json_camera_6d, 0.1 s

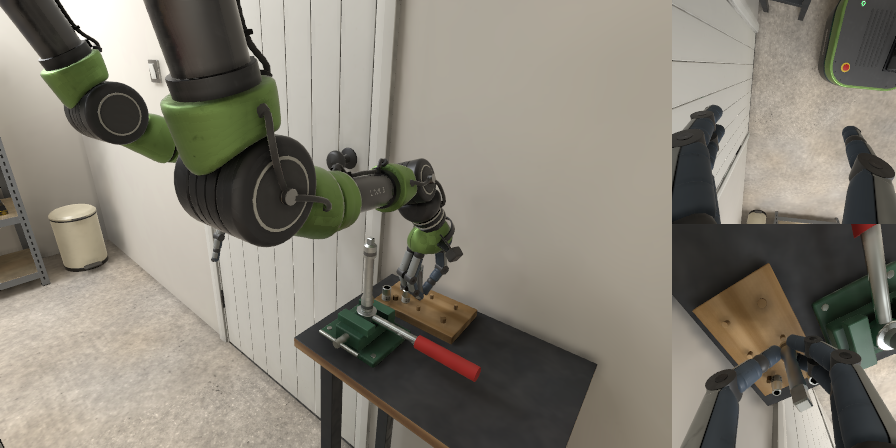R 170 129 745, -6 92 38, -90 11 -42, 6, tips 0 -10 144, 12 11 146, -12 14 146. L -248 55 965, -2 92 40, -61 31 -73, 126, tips 0 75 145, 12 -74 147, -12 -74 147. Base. Camera 485, 1 -92 -40
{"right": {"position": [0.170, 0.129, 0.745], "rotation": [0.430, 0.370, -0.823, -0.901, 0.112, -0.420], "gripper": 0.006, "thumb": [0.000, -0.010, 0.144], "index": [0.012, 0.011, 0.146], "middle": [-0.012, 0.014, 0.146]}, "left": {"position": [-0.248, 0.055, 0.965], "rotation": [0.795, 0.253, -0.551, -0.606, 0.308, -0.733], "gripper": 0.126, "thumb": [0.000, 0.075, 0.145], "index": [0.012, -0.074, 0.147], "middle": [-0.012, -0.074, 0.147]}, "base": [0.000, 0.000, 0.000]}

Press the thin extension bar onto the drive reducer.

{"right": {"position": [0.154, 0.085, 0.715], "rotation": [0.442, 0.370, -0.817, -0.894, 0.113, -0.433], "gripper": 0.000, "thumb": [0.000, 0.002, 0.138], "index": [0.012, 0.000, 0.141], "middle": [-0.012, 0.001, 0.141]}, "left": {"position": [-0.249, 0.054, 0.965], "rotation": [0.795, 0.254, -0.550, -0.606, 0.309, -0.733], "gripper": 0.126, "thumb": [0.000, 0.075, 0.145], "index": [0.012, -0.074, 0.147], "middle": [-0.012, -0.074, 0.147]}, "base": [0.000, 0.000, 0.000]}
